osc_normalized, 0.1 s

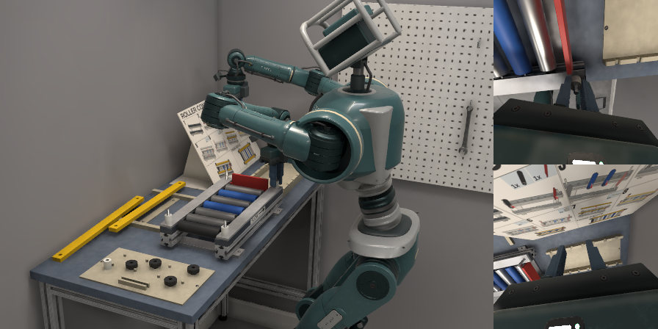R 540 -342 1020, 0 -1 -100, -2 -100 1, 38. L 291 -107 892, 0 0 -100, -35 -94 0, 18. Base. Camera -318 1537 1586, 37 -86 -34, -92 -40 1

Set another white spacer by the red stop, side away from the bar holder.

[0.000, 0.000, 0.000, 0.000, 0.000, 0.000, 0.31, 0.000, 0.000, 0.000, 0.000, 0.000, 0.000, 0.42, 0.000, 0.000, 0.000]
